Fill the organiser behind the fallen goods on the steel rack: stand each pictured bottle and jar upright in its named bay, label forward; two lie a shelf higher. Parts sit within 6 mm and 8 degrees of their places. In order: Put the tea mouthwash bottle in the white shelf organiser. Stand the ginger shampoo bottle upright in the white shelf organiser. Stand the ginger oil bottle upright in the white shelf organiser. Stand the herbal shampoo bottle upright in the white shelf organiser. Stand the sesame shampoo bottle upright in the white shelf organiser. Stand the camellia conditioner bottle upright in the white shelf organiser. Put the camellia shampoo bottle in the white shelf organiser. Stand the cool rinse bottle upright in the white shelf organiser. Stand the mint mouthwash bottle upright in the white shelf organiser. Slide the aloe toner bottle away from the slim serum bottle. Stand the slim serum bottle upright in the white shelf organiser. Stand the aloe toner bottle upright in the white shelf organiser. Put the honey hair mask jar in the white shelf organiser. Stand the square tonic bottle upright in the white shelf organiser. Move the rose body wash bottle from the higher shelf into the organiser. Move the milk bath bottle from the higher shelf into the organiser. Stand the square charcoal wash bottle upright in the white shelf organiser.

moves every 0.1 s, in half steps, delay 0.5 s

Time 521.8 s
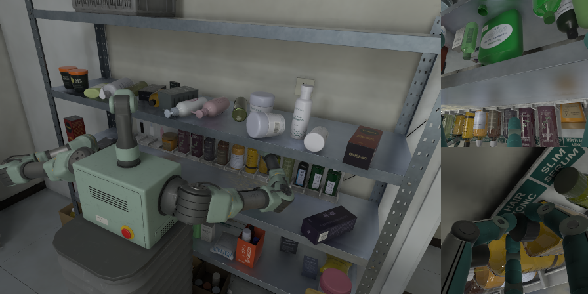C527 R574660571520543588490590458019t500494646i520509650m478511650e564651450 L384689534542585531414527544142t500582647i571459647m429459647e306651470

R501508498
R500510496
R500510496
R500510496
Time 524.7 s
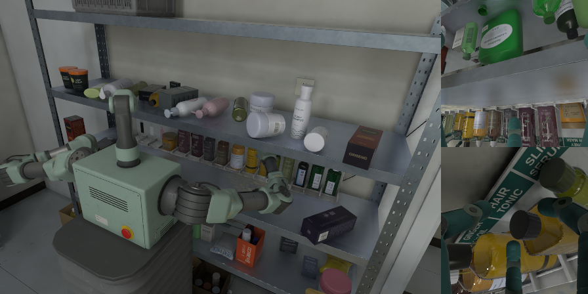C527 R574666571520544587492590457055t500464646i531517647m469517647e563653450 L384689534542585531414527544142t500582647i571459647m429459647e306651470

R481486431501504507500
R472496406501506518500
R463508391504508528500
R456522382502510538500
R452526380499514543500
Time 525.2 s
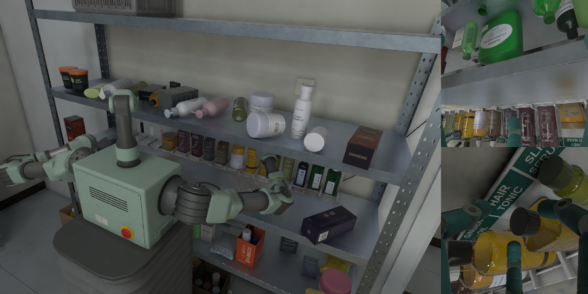C527 R573665568521544587491590457055t500464647i531518647m469517647e564654447 L384689534542585531414527544142t500582647i571459647m429459647e306651470

R452524380496514546500
R451518380493514549500e518506414
R451508380489514552500
R449496379487516553500
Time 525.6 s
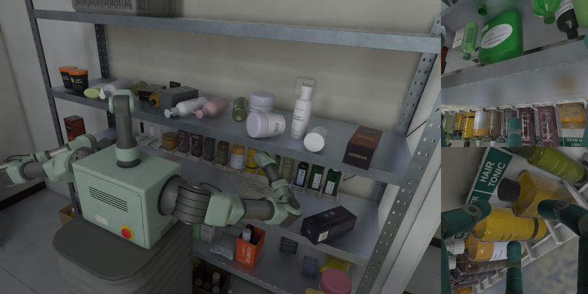C527 R568665553519545587479589459055t500464647i531518647m469517647e569656437 L384689534542585531414527544142t500582647i571459647m429459647e306651470

R451482380482516553500
R452468382479518554500
R452452387478518554500
R454440392477520551500
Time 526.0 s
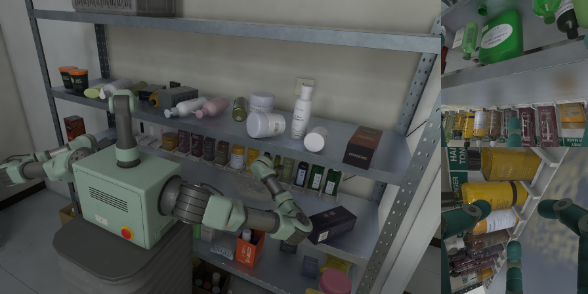C527 R559670532513552585452578460055t500464647i531518647m469517647e573659420 L384689534542585531414527544142t500582647i571459647m429459647e306651470

R455426399477520549500
R457416406480522548500
R460406414483524547500
R463398422486526544500
